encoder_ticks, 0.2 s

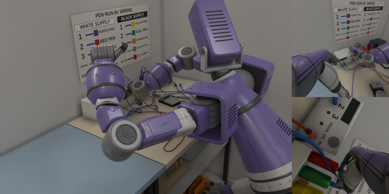R joints 135 13 -118 87 8 -78 31, 729 -58 939, 71 -70 -9, 71 71 7, 0, tips 17 37 105, 19 56 107, 6 45 63, -10 43 56. L joints 121 77 -45 114 108 -81 44, 450 232 1077, -8 -49 -87, -99 17 0, 96, tips 15 12 123, 21 -106 124, 4 -106 125, -13 -107 122. Torso joints 276. Base. Camera -271 939 1456, 58 -71 -40, -79 -61 -5
3582,2191,711,3037,2137,1163,2403,0,17,37,105,19,56,107,6,45,63,-10,43,56,3427,2919,1539,3346,3281,1126,2544,96,15,12,123,21,-106,124,4,-106,125,-13,-107,122,276,0,0,2048

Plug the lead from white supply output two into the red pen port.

3571,2189,705,3033,2131,1164,2407,0,21,55,95,23,37,93,6,45,63,-10,43,56,3428,2916,1538,3343,3279,1125,2544,96,15,12,123,21,-106,124,4,-106,125,-13,-107,122,276,0,0,2048
